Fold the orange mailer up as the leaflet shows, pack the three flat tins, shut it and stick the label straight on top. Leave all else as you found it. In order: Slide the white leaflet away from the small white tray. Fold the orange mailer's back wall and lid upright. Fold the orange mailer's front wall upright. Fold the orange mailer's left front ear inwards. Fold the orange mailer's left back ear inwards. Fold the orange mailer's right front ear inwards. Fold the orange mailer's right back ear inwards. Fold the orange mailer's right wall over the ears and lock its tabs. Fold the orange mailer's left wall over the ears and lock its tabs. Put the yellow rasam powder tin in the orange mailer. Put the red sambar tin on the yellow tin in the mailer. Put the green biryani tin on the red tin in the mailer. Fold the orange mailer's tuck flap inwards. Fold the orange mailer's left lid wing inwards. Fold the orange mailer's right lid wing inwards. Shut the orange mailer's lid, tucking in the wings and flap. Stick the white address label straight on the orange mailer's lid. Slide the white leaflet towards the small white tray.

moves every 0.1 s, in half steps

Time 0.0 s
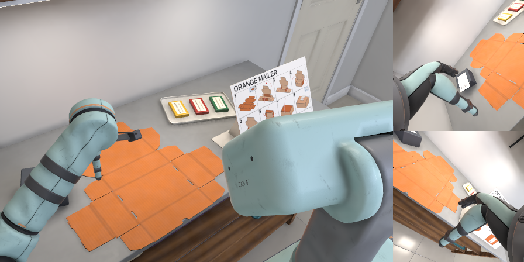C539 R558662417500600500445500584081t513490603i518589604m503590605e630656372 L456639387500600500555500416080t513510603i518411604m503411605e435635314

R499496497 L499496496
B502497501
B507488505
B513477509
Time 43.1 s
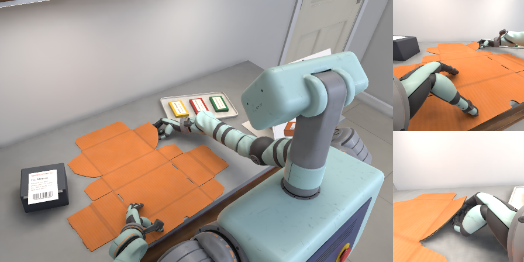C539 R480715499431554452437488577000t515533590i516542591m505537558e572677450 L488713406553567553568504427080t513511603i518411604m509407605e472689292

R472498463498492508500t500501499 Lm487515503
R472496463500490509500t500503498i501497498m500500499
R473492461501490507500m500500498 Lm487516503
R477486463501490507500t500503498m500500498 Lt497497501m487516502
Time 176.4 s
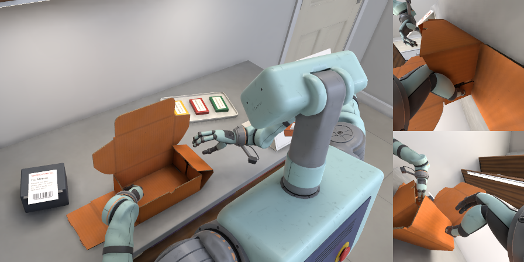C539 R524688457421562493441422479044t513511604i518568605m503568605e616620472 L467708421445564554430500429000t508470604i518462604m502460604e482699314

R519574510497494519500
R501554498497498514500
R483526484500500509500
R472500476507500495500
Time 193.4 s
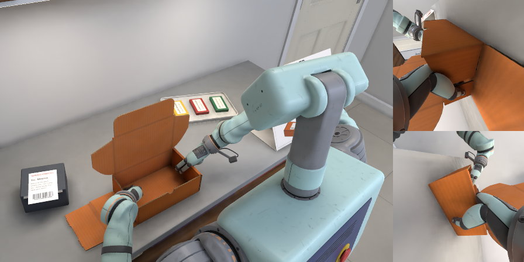C539 R512710454462591517427481435005t510535603i518553604m503554604e603633475 L466708421446565553430500428000t508470604i518462604m503460603e481699314

R500530496t504509497i500499500
R502530496t504509497
Rt504509497m500501500
Rt504508497
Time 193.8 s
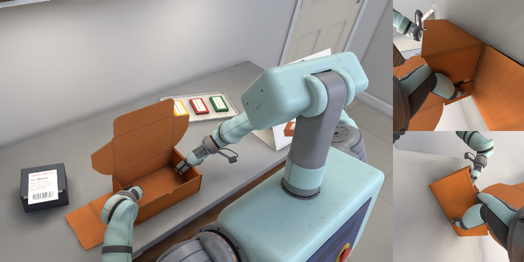C539 R512711454462591515427480435007t510534603i518553604m503553604e603634474 L466708421446565553430500428000t508470604i518461604m503460603e481699314

Ri500500499
hold
Ri500501500
hold
hold
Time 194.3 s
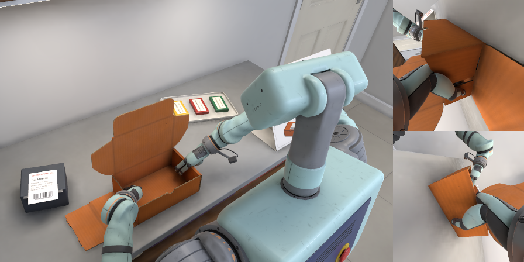C539 R511711453462591515427480435008t510533603i518553604m503554604e604635474 L466708421446565553430500428000t508470604i518461604m503460603e481699314

R501520498t502504499
R501512498t500501500
R501502498t500499500m500501500
R498492499t500499500i500501500m500502500
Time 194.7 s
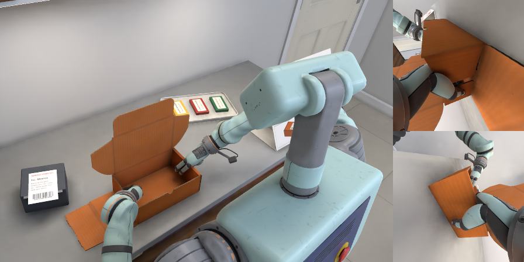C539 R511710453462591515427480434011t509531604i518554604m503554604e603633475 L466708421446565553430500428000t508470604i518462604m503460603e481699314

R498486499t501499500i500503500m500503500
R499482497t500499499i500504500m500504500
R497480496t501487500i500510501m500509501
R498482495t502478500i500516502m500514501
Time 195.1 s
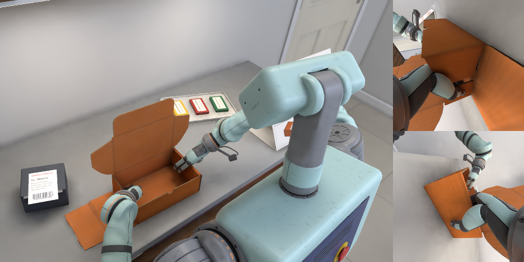C539 R511707453460590517428481433020t510526604i518559604m503560604e601628475 L466708421446565553430500428000t508470604i518462604m503460603e481699314

Rt503478500i500515501m500513501
Rt502488500i500509500m500507500
R501498498t501497500i500502500m500501500 Lt506467482i498517489m501514491
Ri500498500
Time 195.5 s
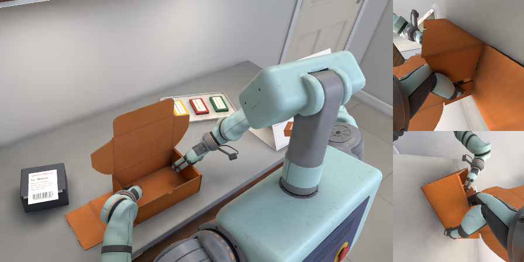C539 R511706453460590517428481433052t513507604i518573605m503571605e601626475 L466708421446565553430500429000t508470604i517462604m504460603e481699314

hold
R500498496
hold
R504482488
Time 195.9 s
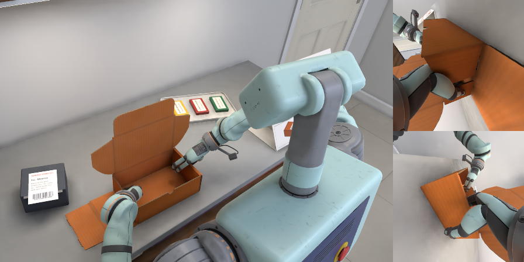C539 R511706453460590517428481433050t513508604i518571605m503570605e601626475 L466708421446565553430500429000t508470604i517462603m504460604e481699314

R509452478
R514430469
R516422465499502497500
R507438465497510494500
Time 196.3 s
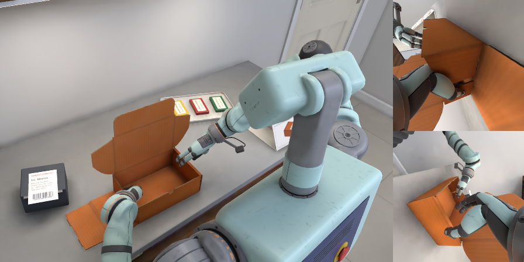C539 R513691447461590517427481435050t513508604i518571605m503570605e596605472 L466708421446565553430500429000t508470604i517462603m504460604e481699314

R490464472494520490500
R476484481491526486500
R471496487492530485500
R472500488492530485500
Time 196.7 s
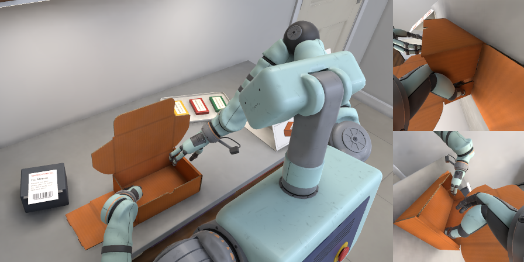C539 R509689443474595518413485453050t513508604i518571605m503570605e579590464 L466708421446565553430500429000t508470604i517462603m504460604e481699314

R474498489491530486500
R474498489493530487500
R475500487493528487500
R473504486491528486500
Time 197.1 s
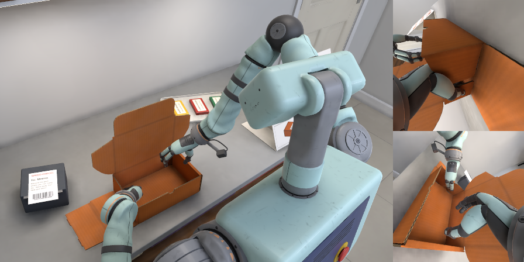C539 R503689441488598516404492474050t513508604i518571605m503570605e564583453 L466708421446565553430500429000t508470604i517462603m504460604e481699314

R469510486491530486500
R467528485492528489500
R467554485494522490500e419536451
R474572489497514494500
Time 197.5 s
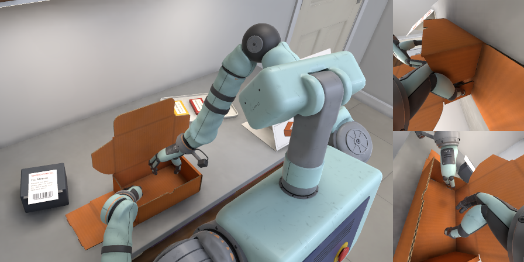C539 R496699438500599512400500494050t513508604i518571605m503570605e548586442 L466708421446565553430500429000t508470604i517462603m504460604e481699314

R488580494499506497500
R499570497
R503542499 Li498516491
R503522499
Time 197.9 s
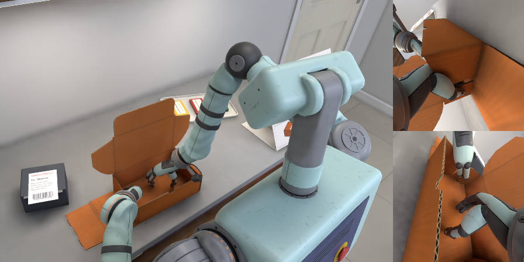C539 R495712438501599511400501495050t513508604i518571605m503570605e540598442 L466708421446565553430500429000t508470604i517462604m504460604e481699314

R503518499e499522511
R504516497e499524511
R504516500
Ri501502501
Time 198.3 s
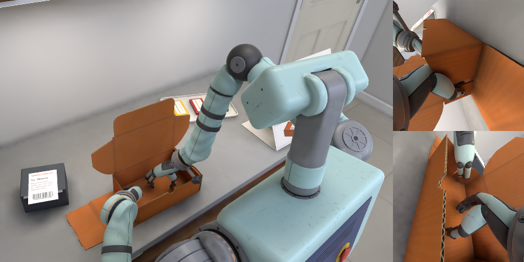C539 R494712437499599511400500495049t512508604i517569605m503570605e541600443 L466708421446565553430500429000t508470604i518462604m504460604e481699314

Ri502502501
hold
Ri502503501 L500498500498504499500t502482493i499509495m500508495
L498496499496508498500t500499500i500501500m500501500
Ri502503501 L496494498496510498500t500501500i500499500m500499500
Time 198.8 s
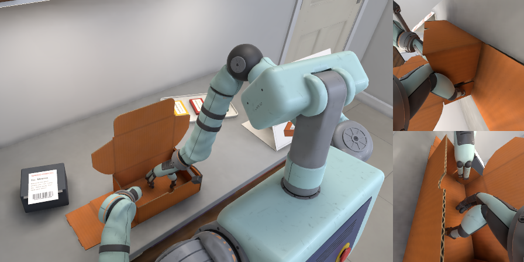C539 R494712437499599511400499495049t512508604i517569605m503570605e541600444 L466708421448566554428500431000t507471604i516461604m505460604e479698314

L496494498497510496500t500501500i501498500m500498500
Rt501500501i502504501 L496494498497510496500t500501499i501498499m500497499
L496494498496510495500t500501499i501497500m500497500
L506480489496508498500t502507500i501488501m499489501
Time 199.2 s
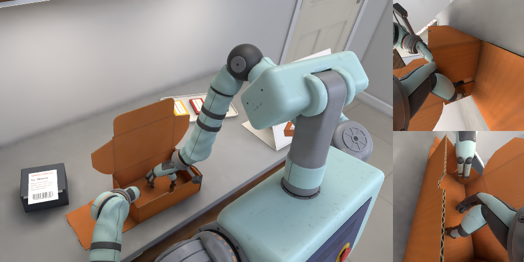C539 R494712437499599511400499496049t513508605i517569606m503570605e541600444 L465708420454569556423500436003t507473604i518459604m505457604e473695314

Ri503505500 L522460471498504499500t504511500i500482501m499486501
L525448457498500495500t504514501i500479501m499483501
L512446455497496489500t503509501m500486501e487492473
Ri502506500 L493456458495492479500t502504500
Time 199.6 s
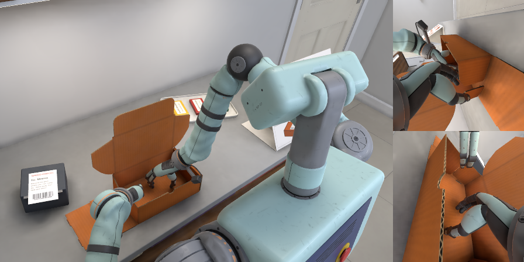C539 R494712438499599511400500496049t513508605i518569605m503570605e541600443 L469698412457572555423502437035t512486605i518437605m504439605e470693308

Rt500499499 L471470465492488471500t501501500
L458480469492486469500m500498500
L452484471493486467500
L446492470491486466500
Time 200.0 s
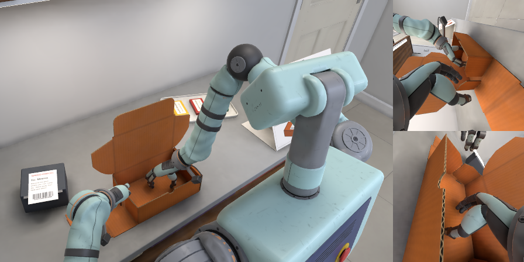C539 R494712438499599511400499496049t513508604i518570605m503570605e541600444 L462693404470583547432516429040t512487605i518435605m504434605e464687302

Ri502506501 L441500471491486466500e483478477
L436508471493486467500e488484480
Ri503507501 L433514469492486469500e487482482
Rt500499501 L431516468492486469500e487482486
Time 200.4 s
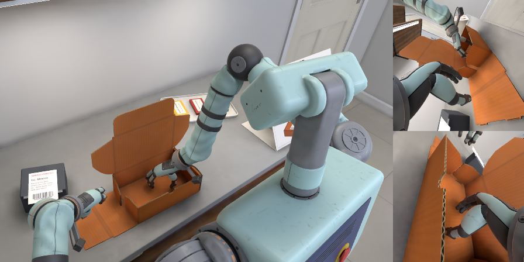C539 R494712438498599511400499496049t513508604i518570605m503570605e541600444 L448695397489591539445527421040t512487605i518435605m504434605e460682297

L431516468492486469500e486482493
L447514477492490476500
Ri502508500 L476504490497496489500
hold
